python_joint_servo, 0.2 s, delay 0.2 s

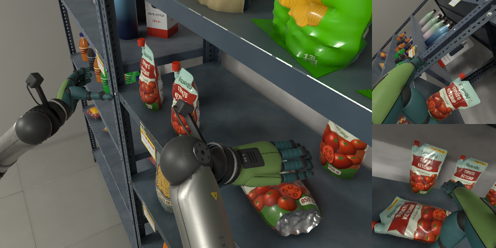R joints 96 11 -58 89 40 -96 81, 622 45 1337, 37 31 -87, 92 -26 30, 96, tips 15 -36 106, 21 130 107, 4 131 108, -13 131 105, -30 123 86. L joints 17 70 22 140 16 -99 140, 438 481 1357, 99 10 -5, 10 -99 2, 96, tips 15 36 106, 21 -130 107, 4 -130 108, -12 -131 104, -30 -124 85. Camera 301 -336 1800, 33 74 -59, 91 -42 -2
right.servo_j([1.684, 0.186, -1.020, 1.553, 0.703, -1.675, 1.421])
right.gripper.move(0.096)
right.move_thumb(0.015, -0.036, 0.106)
right.move_index(0.021, 0.130, 0.107)
right.move_middle(0.004, 0.131, 0.108)
right.move_ring(-0.013, 0.131, 0.105)
right.move_little(-0.030, 0.123, 0.086)
left.servo_j([0.291, 1.228, 0.380, 2.451, 0.275, -1.728, 2.442])
left.gripper.move(0.096)
left.move_thumb(0.015, 0.036, 0.106)
left.move_index(0.021, -0.130, 0.107)
left.move_middle(0.004, -0.130, 0.108)
left.move_ring(-0.012, -0.131, 0.104)
left.move_little(-0.030, -0.124, 0.085)

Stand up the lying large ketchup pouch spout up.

right.servo_j([1.735, 0.073, -1.090, 1.277, 0.755, -1.644, 1.299])
right.move_index(0.021, 0.129, 0.107)
right.move_ring(-0.013, 0.131, 0.104)
right.move_little(-0.031, 0.125, 0.084)
left.servo_j([0.292, 1.228, 0.380, 2.452, 0.275, -1.728, 2.441])
left.move_index(0.021, -0.129, 0.108)
left.move_middle(0.004, -0.130, 0.109)
left.move_ring(-0.012, -0.131, 0.105)
left.move_little(-0.031, -0.126, 0.084)
